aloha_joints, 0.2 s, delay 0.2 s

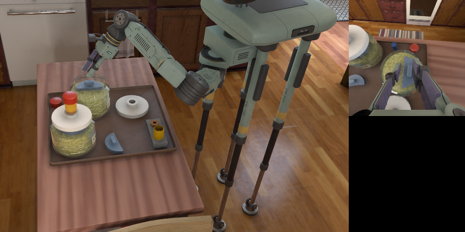R joints -45 110 61 113 -88 -91 118, 726 -138 184, 57 -11 -82, -18 -98 0, 28. Torso joints 588. Base. Camera 1155 1118 1060, -43 -64 -64, -86 50 9
[-0.786, 1.916, 1.069, 1.970, -1.545, -1.587, 2.062, 0.23, 0.588, 0.000, 0.000, 0.000]

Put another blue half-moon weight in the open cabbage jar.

[-0.817, 1.984, 1.085, 1.870, -1.626, -1.712, 1.917, 0.27, 0.588, 0.000, 0.000, 0.000]
